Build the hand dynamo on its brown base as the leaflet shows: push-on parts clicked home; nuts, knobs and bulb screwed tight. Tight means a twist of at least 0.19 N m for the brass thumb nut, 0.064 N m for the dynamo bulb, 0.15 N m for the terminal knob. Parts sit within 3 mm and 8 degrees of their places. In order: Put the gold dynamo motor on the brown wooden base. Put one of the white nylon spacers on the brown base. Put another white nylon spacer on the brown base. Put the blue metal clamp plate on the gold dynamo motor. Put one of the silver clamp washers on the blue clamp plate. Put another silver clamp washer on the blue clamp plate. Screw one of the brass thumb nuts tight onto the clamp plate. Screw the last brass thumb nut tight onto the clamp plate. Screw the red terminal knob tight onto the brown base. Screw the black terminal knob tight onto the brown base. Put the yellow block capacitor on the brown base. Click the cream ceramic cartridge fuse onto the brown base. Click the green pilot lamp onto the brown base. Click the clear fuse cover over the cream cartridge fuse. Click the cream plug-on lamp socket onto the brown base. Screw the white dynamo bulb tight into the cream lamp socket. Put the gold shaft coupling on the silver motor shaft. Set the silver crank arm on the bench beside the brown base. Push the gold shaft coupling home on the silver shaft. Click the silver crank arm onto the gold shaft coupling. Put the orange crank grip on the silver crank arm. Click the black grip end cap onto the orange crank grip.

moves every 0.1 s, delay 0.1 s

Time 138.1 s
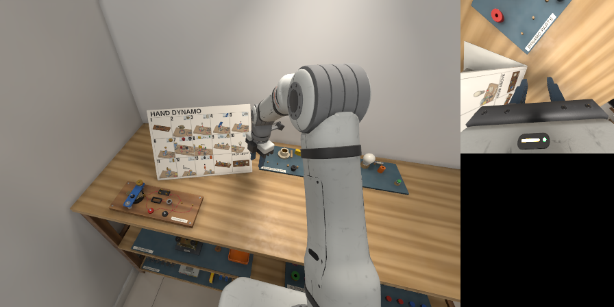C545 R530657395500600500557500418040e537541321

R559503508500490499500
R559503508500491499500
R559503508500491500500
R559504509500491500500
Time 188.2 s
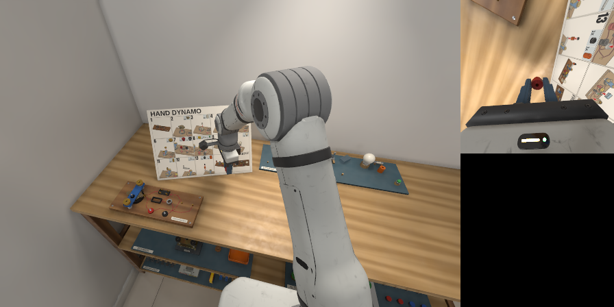C545 R495659385500600501463499593023e520542318

R453500477500466500500
R453501477500466500500
R452501477499467500500
R452500476499467500500
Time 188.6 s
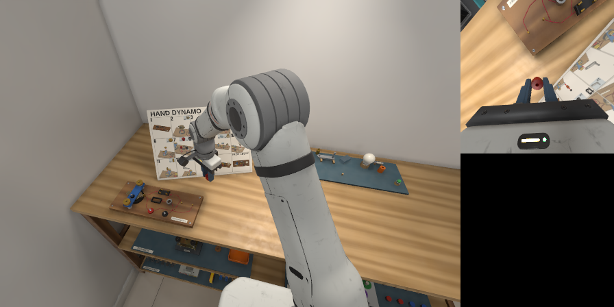C545 R476659375500600501425500566023e510541313

R452500477500467500500
R452501476500466501500
R452502477500466501500
R452502477500467500500
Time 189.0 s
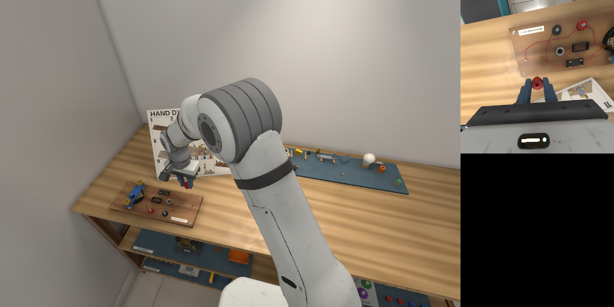C545 R456659366500600500403500524023e500543309

R452504477500467500500
R452505477500467500500
R456509479500470500500
R462513482500475500500
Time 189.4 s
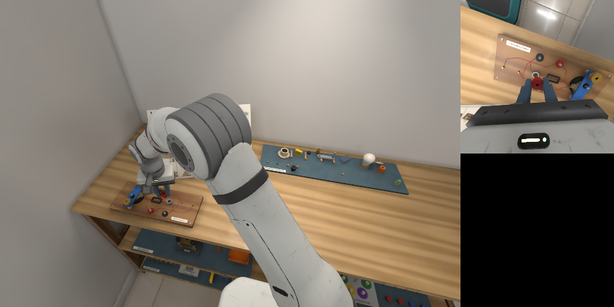C545 R437661357501600501403501477023e490547305

R473517487499481501500
R484517492499489501500
R493513497500495501500
R498507499
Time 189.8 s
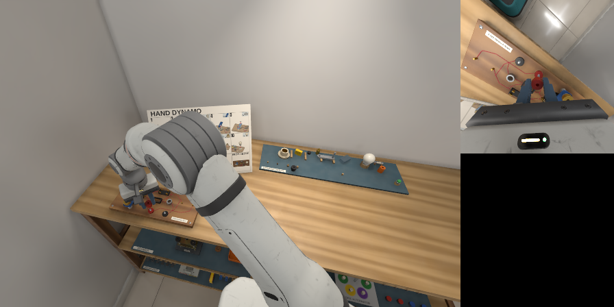C545 R425667351500600500413500451023e482553304

hold
hold
hold
hold
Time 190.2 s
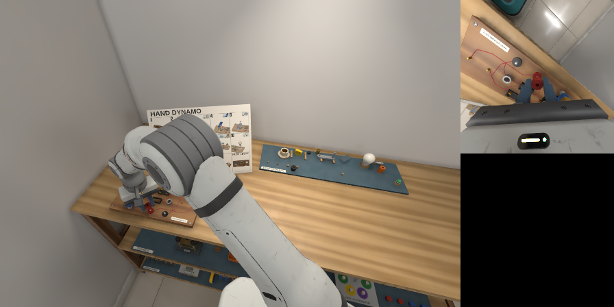C545 R424669351500600501413500450023e481554304

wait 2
R500502500
R500505500
R500506500
R500505500
R500505500
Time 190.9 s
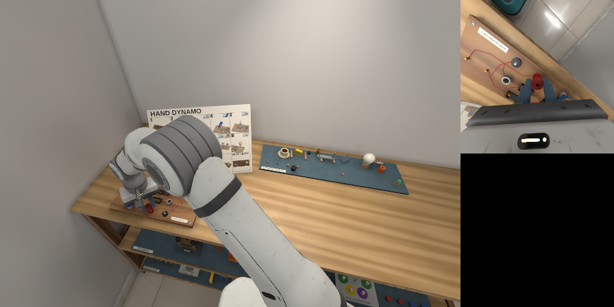C545 R424670351500600501413500450023e481555304

R500506500
hold
R500501500
hold
R500501500500500500500
hold
R500501500500506500500
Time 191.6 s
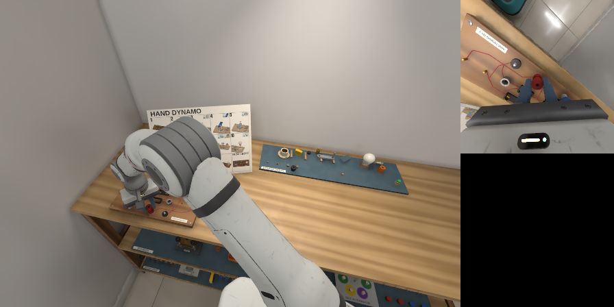C545 R424672351500600501413500450023e480556305

R500501500500518500500
R500501500500533500500
R500501500500548500500
R500501500500557500500
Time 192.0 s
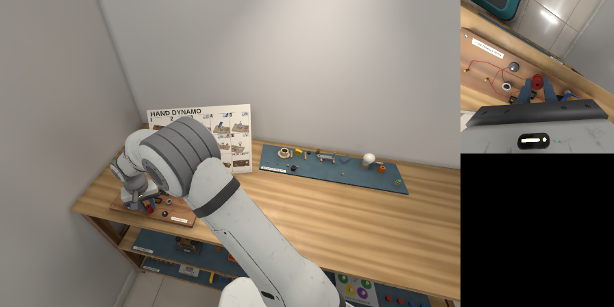C545 R424672351500600500404500471023e480556305

R500501500500561500500
R500501500500561500500
R500501500500561500500
R500501500501562500500
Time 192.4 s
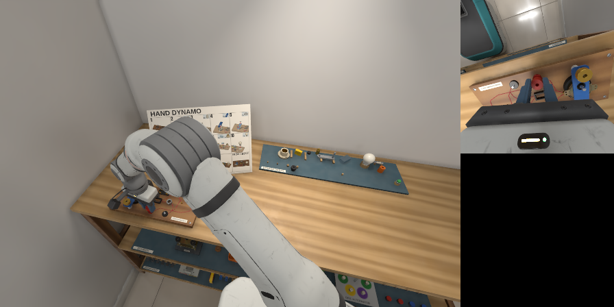C545 R424672351500600500413500550023e480556305

R500501500501562500500
R500501500500561500500
R500501500500561500500
R500501500501562500500
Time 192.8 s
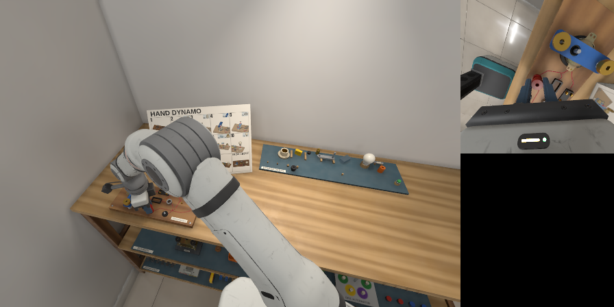C545 R424672351500600500480500598023e480556305

R500501500501562500500
R500501499501561500500
R500501499501561500500
R500501499501562500500
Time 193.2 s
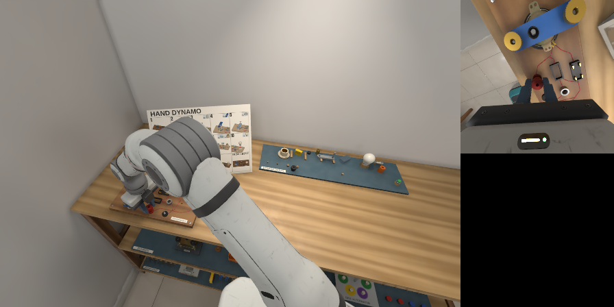C545 R424672351500600500560500580023e480556305

R500501499501562500500
R500501499500561500500
R500501499500561500500
R500501499500561500500
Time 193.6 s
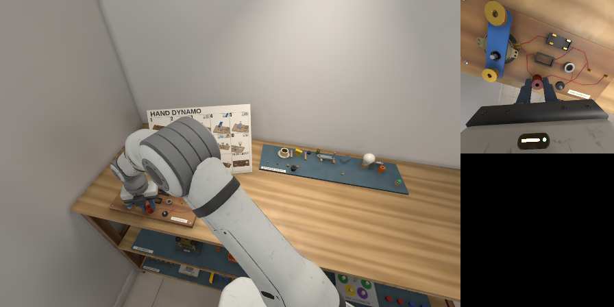C545 R424672351500600500600500507023e480556305

R500501499500562500500
R500501499500562500500
R500501499500561500500
R500501499501561500500
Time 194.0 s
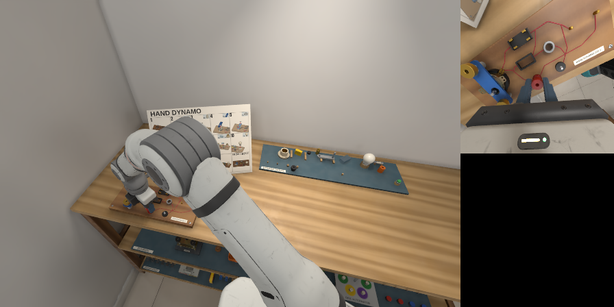C545 R424672351500600500571500430023e480556305

R500501499501562500500
R499501499501561500500
R499501499501558500500
R499501500501544500500
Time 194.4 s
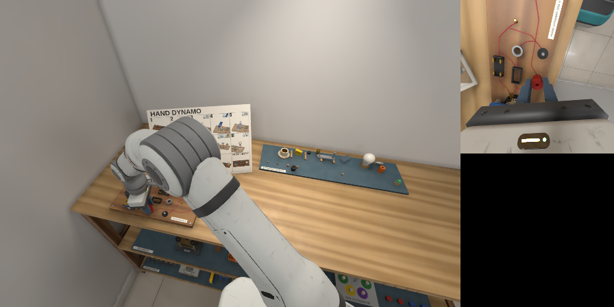C545 R424672351500600500495500400023e480556305

R499501500501523500500
hold
hold
R500501500500501500510
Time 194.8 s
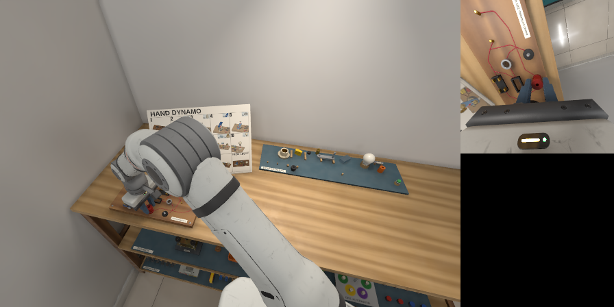C545 R424672351500600500456500410023e480556305

R500501500500501500507
hold
hold
R500499500500498500500
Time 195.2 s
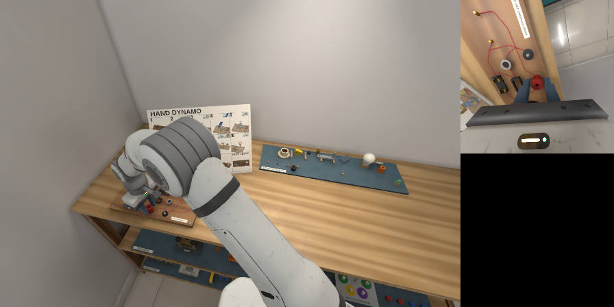C545 R424672351500600500456500410030e480556305

R500499500500488500500
R499499500500474500500
R500499500500458500500
R500498500500446500500
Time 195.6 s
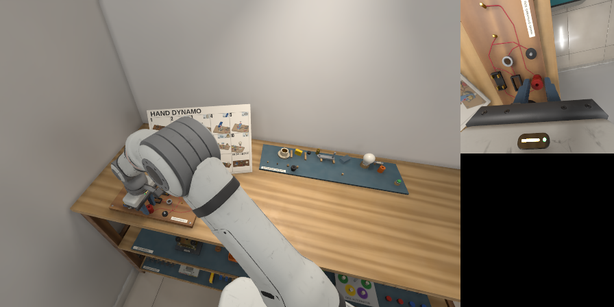C545 R424672351500600500471500404030e480556305

R500498500500440500500
R500499500500438500500
R500500500500438500500
R500500500500438500500
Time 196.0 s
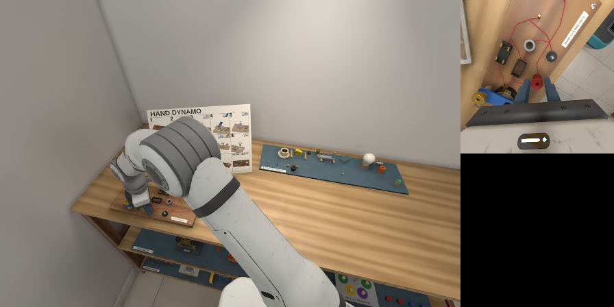C545 R424672351500600500548500413030e480556305

R500500500500437500500
R500500499500437499500
R500500500500438499500
R500500500500438500500
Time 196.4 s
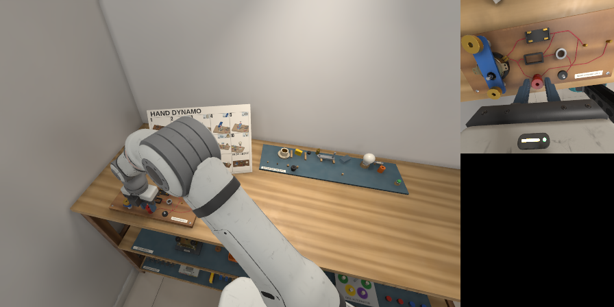C545 R424672351500600501598500481030e480556305

R500500500499438500500
R500500500499438500500
R500500500500438499500
R500500500500437500500
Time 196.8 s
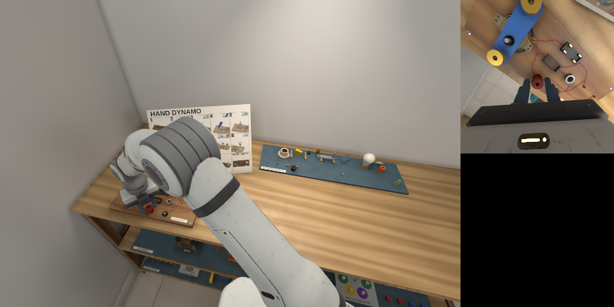C545 R424672351500600500578500562030e480556305

R500499499500437500500
R500500500500438500500
R500500500500438500500
R500500500500438500500
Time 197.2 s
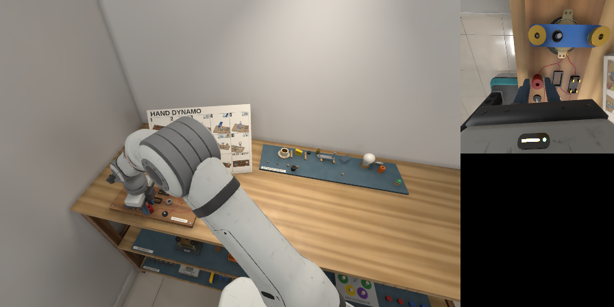C545 R424672351500600500502500600030e480556305

R501499500500438500500
R501500500500438499500
R500500500500438499500
R499500500500437500500
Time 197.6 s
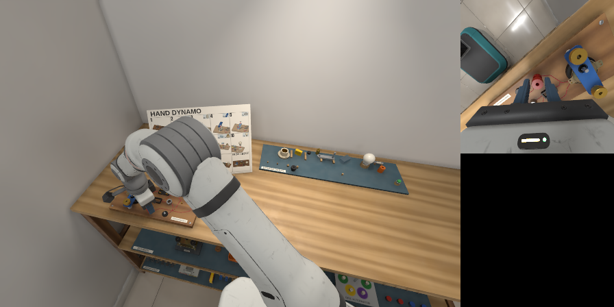C545 R424672351500600500425500566030e480556305

R500499500500437500500
R501500500500438500500
R500500500500440500500
R500500500499446500500
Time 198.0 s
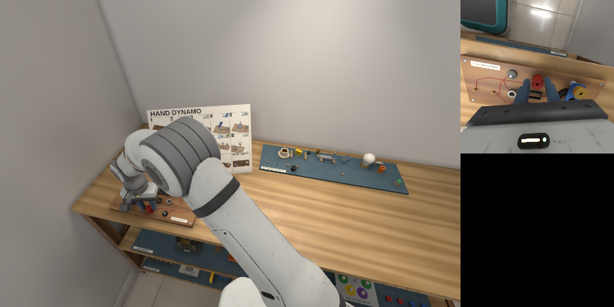C545 R424672351500600501401500485030e480556305

R500500500500466500500
R500500500500486500500
hold
hold
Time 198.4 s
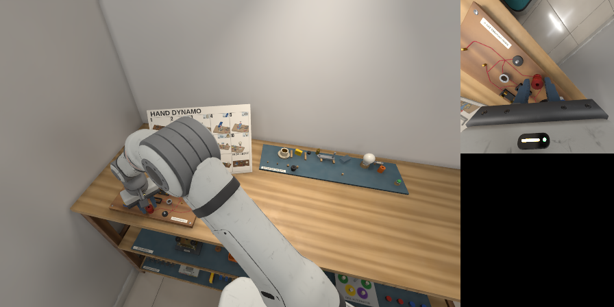C545 R424672351500600501421500439030e480556305

hold
R500500500500500500470
hold
hold
hold
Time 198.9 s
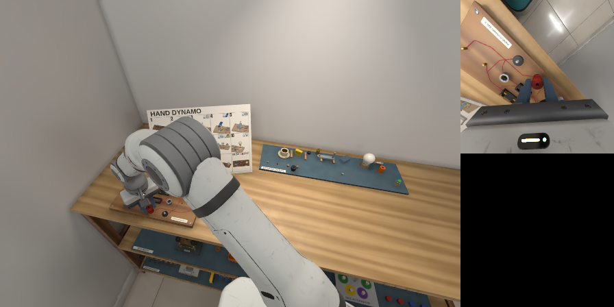C545 R424672351500600500421500438024e480556305

hold
hold
R500499500500507500500
R500499500500519500500
R500499500500534500500
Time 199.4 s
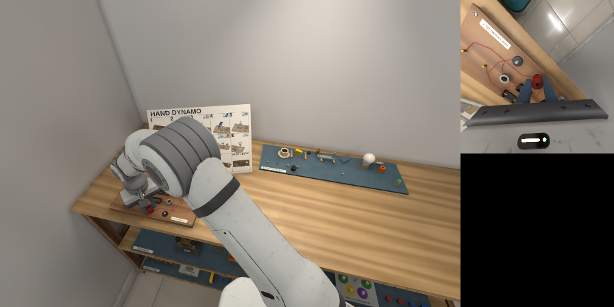C545 R424672351500600500418500443024e480556305

R500500500500548500500
R500500500500558500500
R500500500500562500500
R500500500501562500500
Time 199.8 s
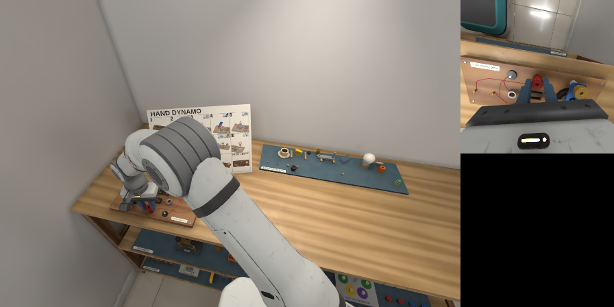C545 R424672351500600500400500509024e480556305

R500500500501562500500
R500500500500562500500
R500500500500563500500
R500500500501563500500
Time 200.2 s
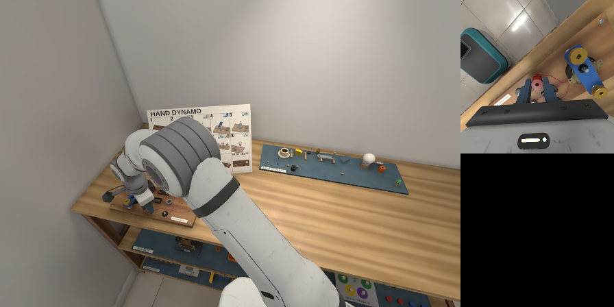C545 R424672351500600500442500582024e480556305

R500500500501562500500
R500500500501562500500
R500500500501562500500
R500500500501562500500
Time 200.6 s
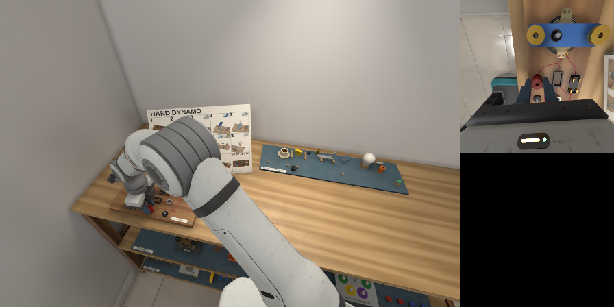C545 R424672351500600500525500597024e480556305

R500500500501562500500
R500500500501563500500
R500500500501563500500
R500500500501562499500
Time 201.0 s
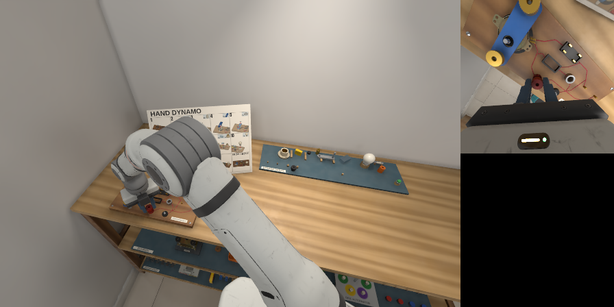C545 R424672351500600500590500543024e480556305

R500500500501562499500
R500500499501562499500
R500500499500563500500
R500500499500562500500
